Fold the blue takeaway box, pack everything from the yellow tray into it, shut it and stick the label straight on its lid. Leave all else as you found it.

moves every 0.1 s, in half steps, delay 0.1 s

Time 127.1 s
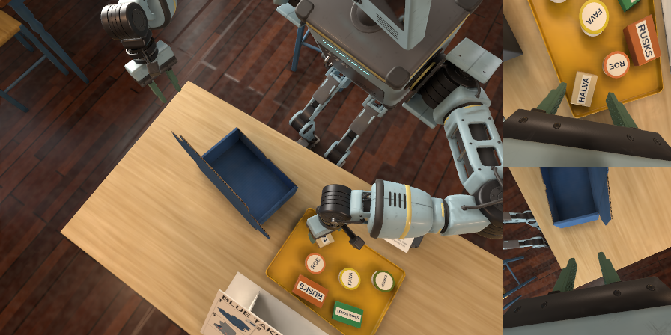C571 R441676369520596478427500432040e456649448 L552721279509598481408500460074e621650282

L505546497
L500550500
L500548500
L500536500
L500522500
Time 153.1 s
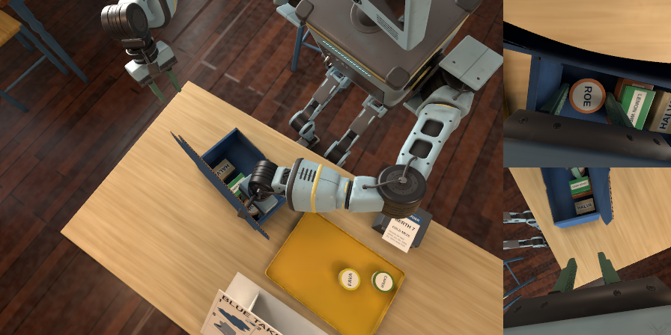C571 R441676368520596478427500432040e457648448 L498736302484598486432500573066e579661294

L500414500
L512382490
L534390476e544438486
L563422453
L588462434
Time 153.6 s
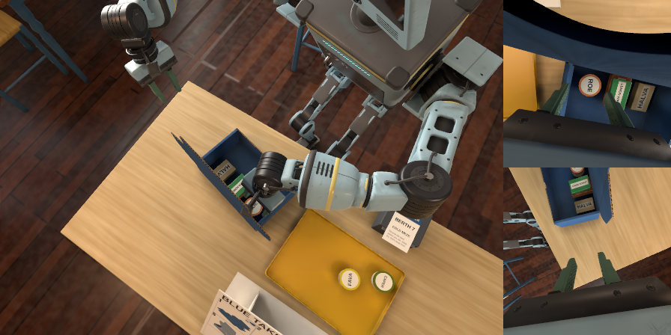C571 R441676369520595478427500432040e457648448 L503713298484598486432500574066e585651293

L604490422
L608500417e612504467
L608504419e608506476
L608506419e608512483
L608508419e603514491
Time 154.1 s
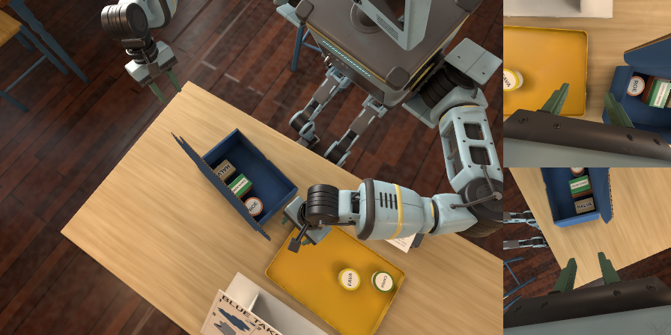C571 R441676369520596478426500432040e457649448 L531711277484598486432499574066e613650283

L609510418e600518498
L609510418e595520504
L609510418499500498500e589520510
L599522425e577520513
L587544435
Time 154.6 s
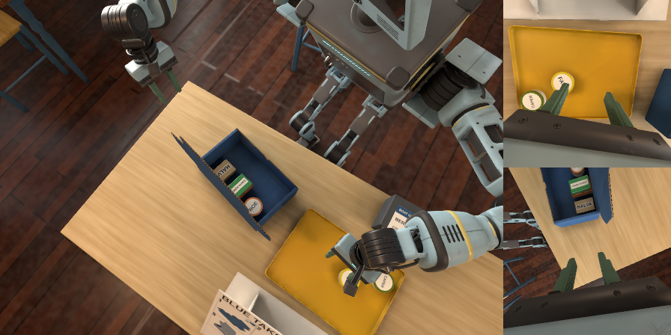C571 R441676368520596478427500432040e457649448 L559714255484598486432499574066e640655283

L559546455
L526526478
hold
hold
hold
